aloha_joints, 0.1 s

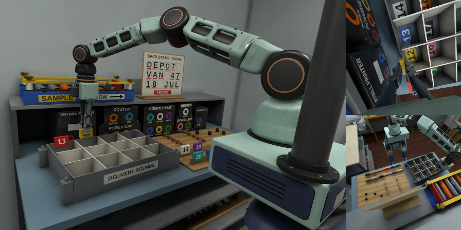R joints -9 67 34 53 -34 68 -56, 643 261 896, 0 0 -100, -100 -6 0, 11. Torso joints 392. Base. Camera -196 522 1171, 75 -62 -23, -62 -78 9
[-0.150, 1.175, 0.600, 0.920, -0.590, 1.189, -0.978, 0.08, 0.392, 0.000, 0.000, 0.000]

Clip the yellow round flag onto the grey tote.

[-0.148, 1.180, 0.597, 0.933, -0.594, 1.169, -0.978, 0.00, 0.392, 0.000, 0.000, 0.000]
